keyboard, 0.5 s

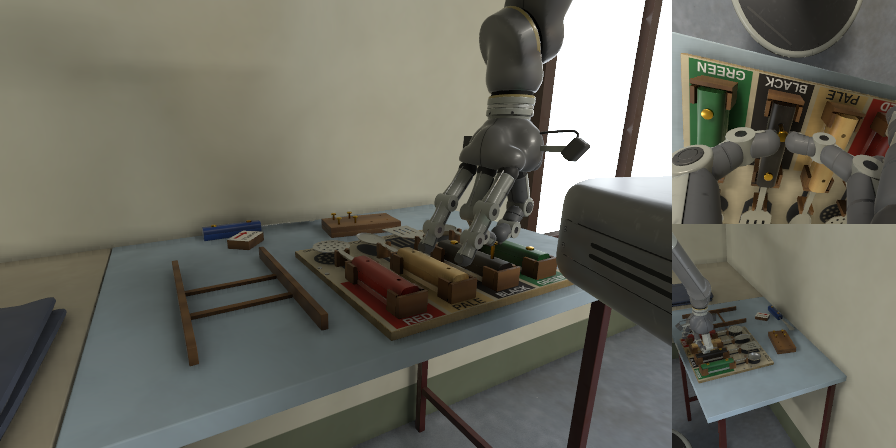R 228 173 532, -6 100 -5, -81 -8 -58, 4, tips 0 -16 158, 30 111 168, 0 11 161, -30 110 168. Camera 248, -1 26 97, 100 2 0

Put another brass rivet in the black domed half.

> f7 w1 x4
